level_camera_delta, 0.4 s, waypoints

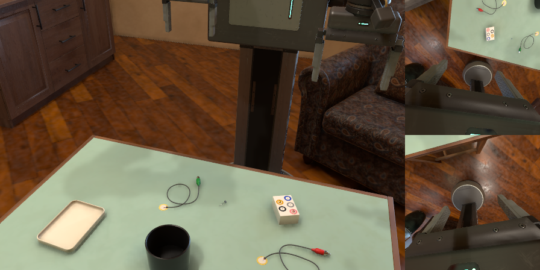R -33 299 985, 0 100 -1, -95 0 31, 110. L 271 286 642, -1 100 0, -95 0 30, 110. Base. Camera 1371, 0 54 84, 100 0 0

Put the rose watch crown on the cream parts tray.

R495502497501500499500 L493502496501500499500 B575493391
